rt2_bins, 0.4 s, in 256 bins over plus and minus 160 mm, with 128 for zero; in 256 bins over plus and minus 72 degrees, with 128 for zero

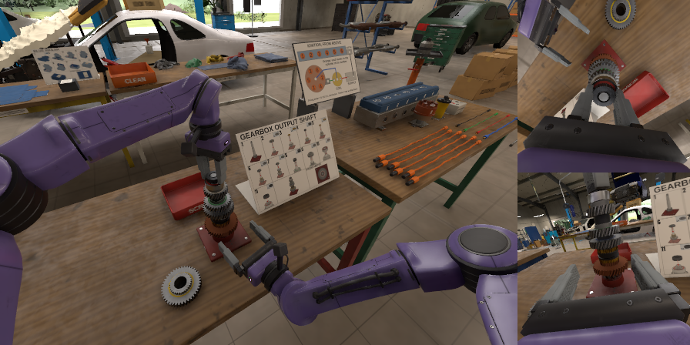R 491 73 119, 72 69 3, 69 -72 0, 94. L 577 140 261, 0 0 -100, 35 94 0, 38. Base. Camera 137 4 619, 79 3 -62, 4 -100 0

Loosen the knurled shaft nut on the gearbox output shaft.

0 128 128 128 128 128 128 0 128 128 128 128 128 73 111 128 128 128
